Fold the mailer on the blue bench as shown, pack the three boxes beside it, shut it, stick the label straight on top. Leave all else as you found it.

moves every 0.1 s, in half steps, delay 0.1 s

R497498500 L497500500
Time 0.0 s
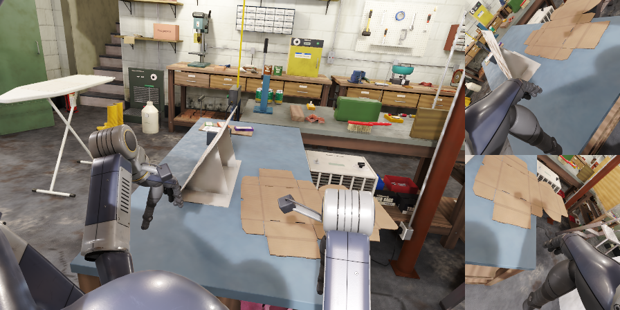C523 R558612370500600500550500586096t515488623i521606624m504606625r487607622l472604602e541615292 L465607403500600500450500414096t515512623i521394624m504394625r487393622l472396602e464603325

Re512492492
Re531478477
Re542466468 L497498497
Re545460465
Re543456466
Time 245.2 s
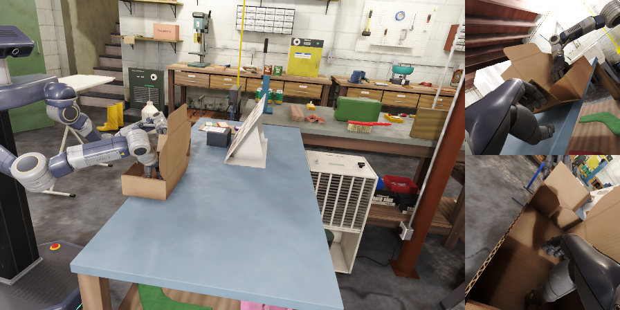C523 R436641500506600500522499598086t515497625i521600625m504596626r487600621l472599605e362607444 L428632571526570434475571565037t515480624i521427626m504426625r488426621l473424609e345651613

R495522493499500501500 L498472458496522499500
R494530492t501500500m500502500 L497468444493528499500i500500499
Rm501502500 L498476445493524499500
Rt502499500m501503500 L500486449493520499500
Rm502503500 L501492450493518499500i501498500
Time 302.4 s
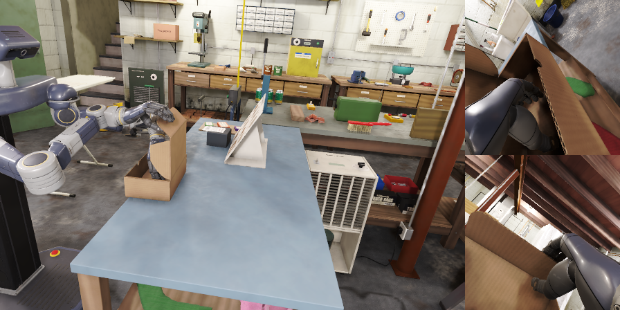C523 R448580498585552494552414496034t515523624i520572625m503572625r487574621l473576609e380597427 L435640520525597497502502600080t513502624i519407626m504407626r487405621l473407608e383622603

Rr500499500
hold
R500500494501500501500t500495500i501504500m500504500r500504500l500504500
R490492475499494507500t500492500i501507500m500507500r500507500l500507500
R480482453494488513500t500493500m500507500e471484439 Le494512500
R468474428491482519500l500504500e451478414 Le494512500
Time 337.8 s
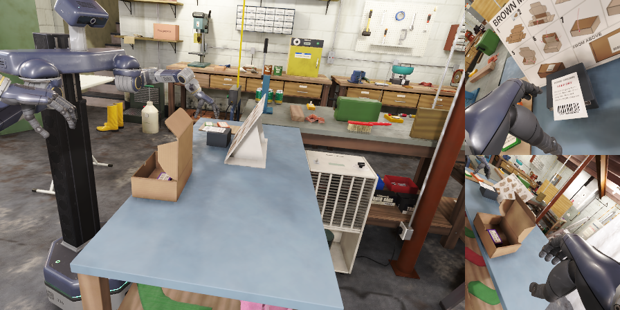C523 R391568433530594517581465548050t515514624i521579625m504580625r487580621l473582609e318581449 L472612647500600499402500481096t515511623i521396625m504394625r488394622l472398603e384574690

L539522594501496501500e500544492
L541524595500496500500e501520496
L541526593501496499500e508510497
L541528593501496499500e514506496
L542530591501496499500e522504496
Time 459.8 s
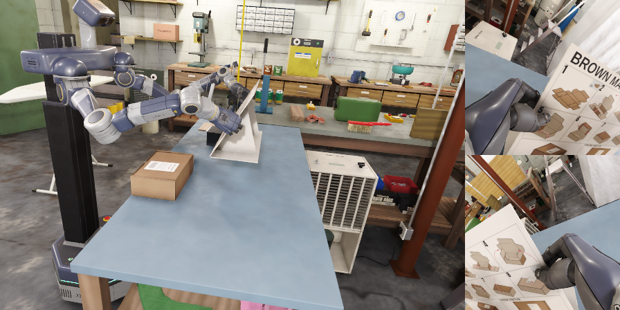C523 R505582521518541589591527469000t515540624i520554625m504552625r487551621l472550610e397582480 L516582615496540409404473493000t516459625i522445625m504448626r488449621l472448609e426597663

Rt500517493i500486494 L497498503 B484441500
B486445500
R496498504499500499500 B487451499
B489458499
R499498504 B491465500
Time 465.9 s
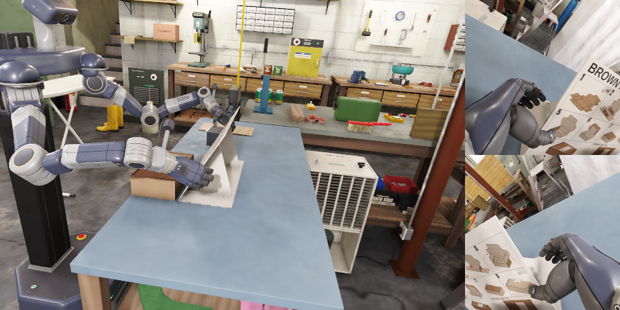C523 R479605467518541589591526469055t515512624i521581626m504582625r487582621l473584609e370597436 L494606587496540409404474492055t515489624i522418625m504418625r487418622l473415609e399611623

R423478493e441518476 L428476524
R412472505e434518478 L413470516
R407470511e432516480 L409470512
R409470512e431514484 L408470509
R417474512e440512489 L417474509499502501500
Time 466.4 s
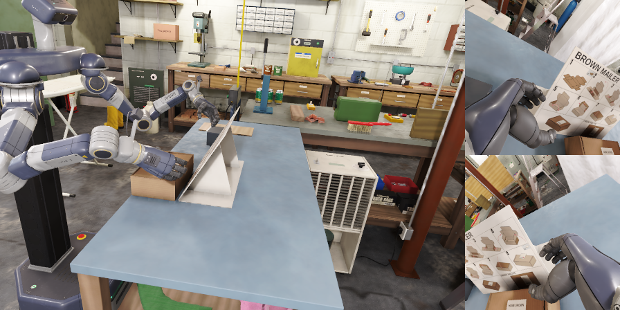C523 R457599466519542589591526468055t515512624i521581626m504582625r487582621l473584609e352601429 L473599593497541409404474492055t515489624i522418625m504418625r487418622l473415609e388619628

R433478509 L431478508
R455486505 L455486505
R480492504 L482492502
R496498502
hold
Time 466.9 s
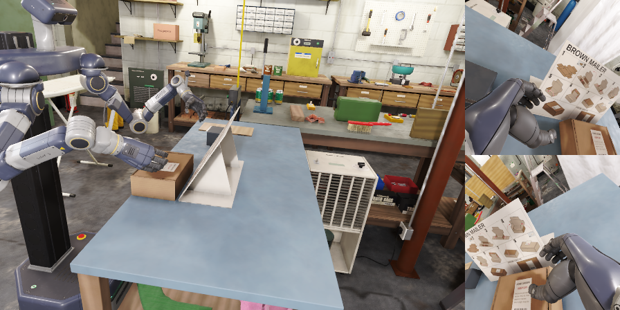C523 R444594468519541589591526469055t515512624i521581626m504582625r487582621l473584609e340603428 L460595594496540409404473492055t515489624i522418625m504418625r487418622l473415609e382623629

L497500500
hold
hold
hold
hold
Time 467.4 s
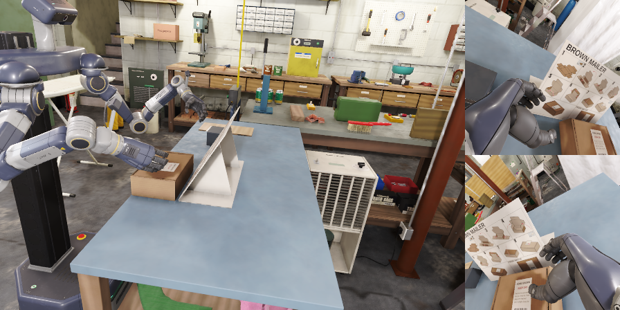C523 R445595468518541589591526469055t515512624i521581626m504582625r487582621l473584609e340603428 L460595594496540409404473493055t515489624i522418625m504418625r487418622l473415609e382623629

hold
hold
hold
hold
hold
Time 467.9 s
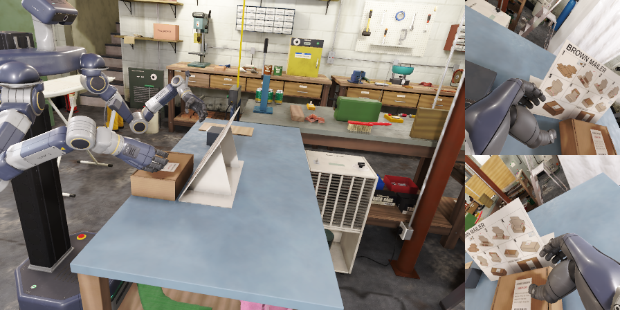C523 R445595468518541589591526469055t515512624i521581626m504582625r487582621l473584609e340603428 L460595594496540409404473493055t515489624i522418625m504418625r487418622l473415609e382623629

done
